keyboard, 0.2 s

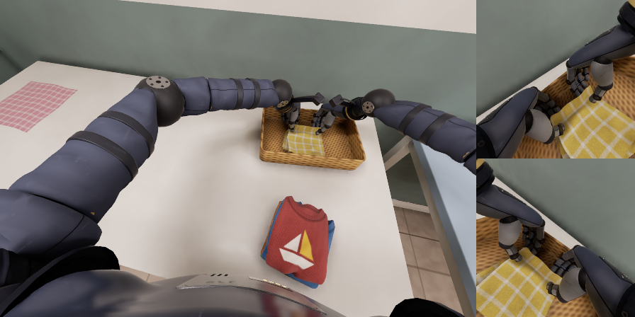R 291 521 487, -26 96 -7, -9 5 99, 20, tips 15 29 124, 21 64 125, 4 65 125, -13 65 122, -28 67 109. L 207 521 500, 22 96 -15, -39 -6 -92, 20, tips 15 -29 124, 21 -64 125, 4 -64 125, -13 -65 121, -28 -67 109. Base. Head 8 56. Camera 554, 0 83 56, 100 0 0

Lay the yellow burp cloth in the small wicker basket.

R> r5 w1 L> r5 w1 x1
